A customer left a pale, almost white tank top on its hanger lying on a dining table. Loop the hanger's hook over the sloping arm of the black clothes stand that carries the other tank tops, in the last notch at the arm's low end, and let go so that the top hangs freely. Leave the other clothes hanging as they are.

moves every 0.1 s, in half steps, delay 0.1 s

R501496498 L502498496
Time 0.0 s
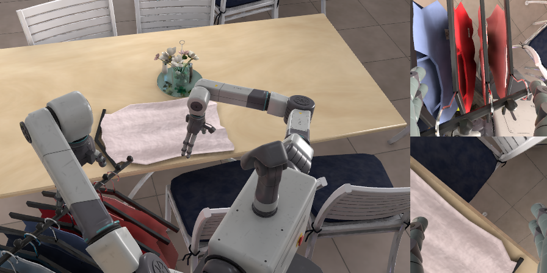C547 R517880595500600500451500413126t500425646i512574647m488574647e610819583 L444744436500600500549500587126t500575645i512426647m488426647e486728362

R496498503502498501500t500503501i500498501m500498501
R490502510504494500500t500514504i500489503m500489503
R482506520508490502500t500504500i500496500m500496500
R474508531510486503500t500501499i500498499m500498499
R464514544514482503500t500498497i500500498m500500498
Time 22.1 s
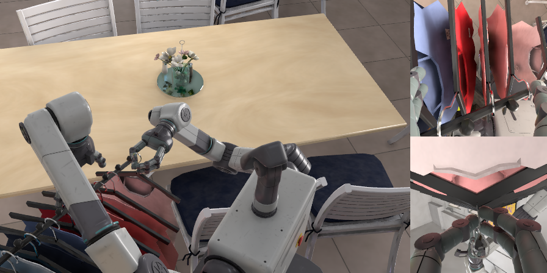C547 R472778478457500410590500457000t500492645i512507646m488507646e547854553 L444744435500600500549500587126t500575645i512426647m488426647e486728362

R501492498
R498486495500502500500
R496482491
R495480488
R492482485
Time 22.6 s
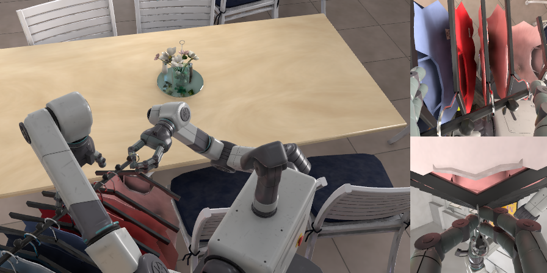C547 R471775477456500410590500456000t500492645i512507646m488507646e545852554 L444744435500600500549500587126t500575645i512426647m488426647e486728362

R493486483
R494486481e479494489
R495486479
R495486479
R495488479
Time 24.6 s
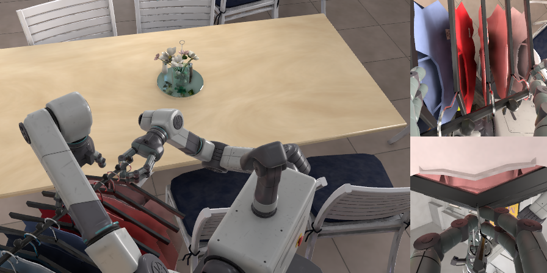C547 R466773466456500410590500456001t500490645i512509646m488509646e537848550 L444744435500600500549500587126t500575645i512426647m488426647e486728362

Rt500498500i500502500m500502500
Rt500494500i500506500m500506500
Rt500489500i500511500m500512500
Rt500490500
hold
Rt500497500i500503500
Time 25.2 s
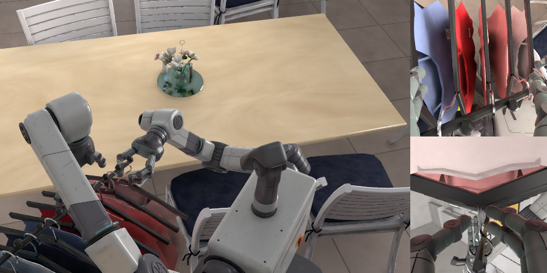C547 R466773465456500410590500456021t500480645i512518646m488519646e537848550 L444744435500600500549500587126t500575645i512426647m488426647e486728362

hold
R505498503t500498500i500502500m500502500
R509500512m500501500
R514500524t500497500i500503500m500503500
R519502533
R523504537t500497500i500503500m500503500
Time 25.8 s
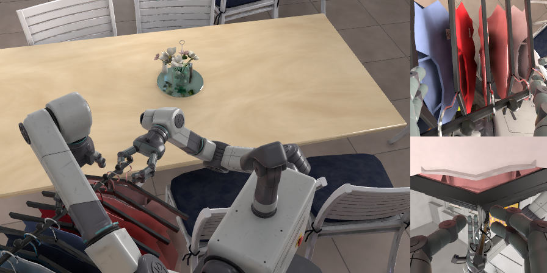C547 R467773468456500410590500456030t500476646i512523646m488523647e538849551 L444744435500600500549500587126t500575645i512426647m488426647e486728362

R524506543t500497500i500504500m500503500
R526508548
R529514559t500495500i500505500m500505500e540522510
R534518564t500497500i500503500m500503500
R536520567t500494500i500506500m500507500
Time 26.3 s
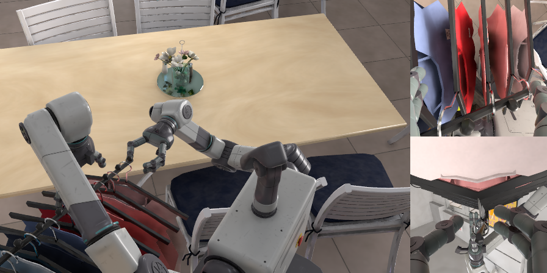C547 R473776481456500410590500456039t500471646i512528646m488528647e548853555 L444744435500600500549500587126t500575645i512426647m488426647e486728362

R535520569t500498500i500503500m500502500
R534518564t500494500i500507500m500506500
R527514551t500497500i500503500m500502500
R520510538t500495500i500505500m500505500
R514506524
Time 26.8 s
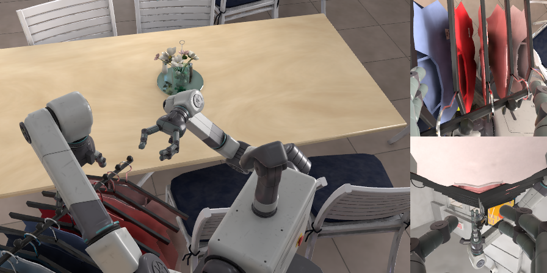C547 R482781498456500410590500456053t500465646i512535646m488534647e562858558 L444744436500600500549500587126t500575645i512426647m488426647e486728362

R508502511
hold
Rt500499500m500501500
hold
hold
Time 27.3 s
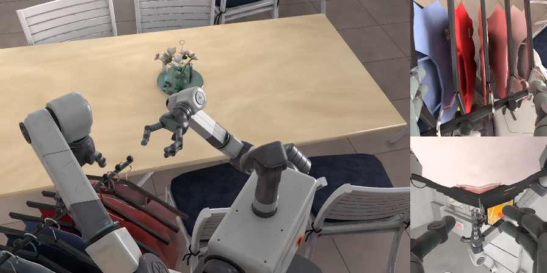C547 R483783502456500410590500456058t500462646i512537646m488537647e564858559 L444744435500600500549500587126t500575645i512426647m488426647e486728362

hold
hold
hold
hold
hold
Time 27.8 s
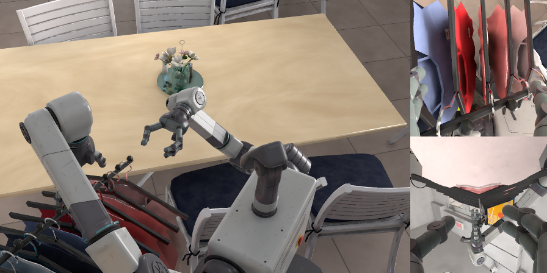C547 R483783502456500410590500456059t500461646i512537646m488537647e564858559 L444744435500600500549500587126t500575645i512426647m488426647e486728362

done
